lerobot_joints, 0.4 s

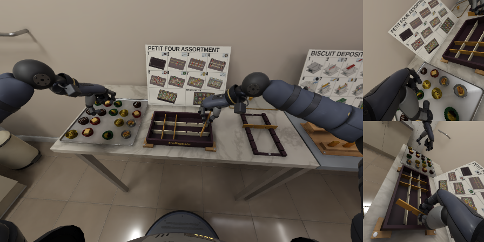R joints 80 48 -78 109 93 -57 -7, 498 -89 83, -2 7 -100, 41 91 5, 0, tips 15 39 124, 24 52 126, 6 53 125, -10 42 56, -22 41 51. L joints 63 75 -50 112 84 -68 7, 510 331 122, 0 0 -100, -89 45 0, 29, tips 16 -16 107, 16 -77 108, 6 -44 74, -10 -40 66, -21 -39 60. Torso joints 623. Base. Head 2 48. Camera 129 3 483, 67 3 -74, 4 -100 0
{"right_j1.pos": 79.8, "right_j2.pos": 48.4, "right_j3.pos": -77.5, "right_j4.pos": 109.1, "right_j5.pos": 92.5, "right_j6.pos": -57.2, "right_j7.pos": -6.9, "right_grip.pos": 0, "right_thumb_x.pos": 15.0, "right_thumb_y.pos": 39.4, "right_thumb_z.pos": 123.6, "right_index_x.pos": 24.1, "right_index_y.pos": 51.7, "right_index_z.pos": 125.9, "right_middle_x.pos": 5.9, "right_middle_y.pos": 52.8, "right_middle_z.pos": 124.7, "right_ring_x.pos": -9.7, "right_ring_y.pos": 42.2, "right_ring_z.pos": 56.4, "right_little_x.pos": -21.7, "right_little_y.pos": 41.5, "right_little_z.pos": 51.2, "left_j1.pos": 62.6, "left_j2.pos": 75.5, "left_j3.pos": -50.3, "left_j4.pos": 111.7, "left_j5.pos": 83.8, "left_j6.pos": -67.9, "left_j7.pos": 7.5, "left_grip.pos": 30, "left_thumb_x.pos": 16.3, "left_thumb_y.pos": -16.3, "left_thumb_z.pos": 107.2, "left_index_x.pos": 16.0, "left_index_y.pos": -77.0, "left_index_z.pos": 107.5, "left_middle_x.pos": 6.1, "left_middle_y.pos": -43.5, "left_middle_z.pos": 74.0, "left_ring_x.pos": -9.9, "left_ring_y.pos": -40.1, "left_ring_z.pos": 66.0, "left_little_x.pos": -21.5, "left_little_y.pos": -39.4, "left_little_z.pos": 59.8, "t1.pos": 622.7, "forward.pos": 0.0, "left.pos": 0.0, "turn_left.pos": 0.0, "pan.pos": 2.3, "tilt.pos": 47.9}

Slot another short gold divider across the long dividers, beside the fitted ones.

{"right_j1.pos": 78.6, "right_j2.pos": 35.1, "right_j3.pos": -75.5, "right_j4.pos": 97.5, "right_j5.pos": 101.7, "right_j6.pos": -62.4, "right_j7.pos": -24.9, "right_grip.pos": 0, "right_thumb_x.pos": 16.9, "right_thumb_y.pos": 53.9, "right_thumb_z.pos": 117.4, "right_index_x.pos": 21.5, "right_index_y.pos": 42.6, "right_index_z.pos": 122.3, "right_middle_x.pos": 5.8, "right_middle_y.pos": 46.1, "right_middle_z.pos": 121.4, "right_ring_x.pos": -9.9, "right_ring_y.pos": 41.7, "right_ring_z.pos": 56.7, "right_little_x.pos": -21.4, "right_little_y.pos": 41.5, "right_little_z.pos": 51.1, "left_j1.pos": 62.6, "left_j2.pos": 75.5, "left_j3.pos": -50.3, "left_j4.pos": 111.7, "left_j5.pos": 83.8, "left_j6.pos": -67.8, "left_j7.pos": 7.4, "left_grip.pos": 30, "left_thumb_x.pos": 16.2, "left_thumb_y.pos": -16.1, "left_thumb_z.pos": 107.2, "left_index_x.pos": 15.8, "left_index_y.pos": -77.1, "left_index_z.pos": 107.5, "left_middle_x.pos": 6.1, "left_middle_y.pos": -43.5, "left_middle_z.pos": 73.4, "left_ring_x.pos": -9.9, "left_ring_y.pos": -40.1, "left_ring_z.pos": 66.1, "left_little_x.pos": -21.2, "left_little_y.pos": -39.4, "left_little_z.pos": 59.9, "t1.pos": 622.7, "forward.pos": 0.0, "left.pos": 0.0, "turn_left.pos": 0.0, "pan.pos": 2.2, "tilt.pos": 48.0}
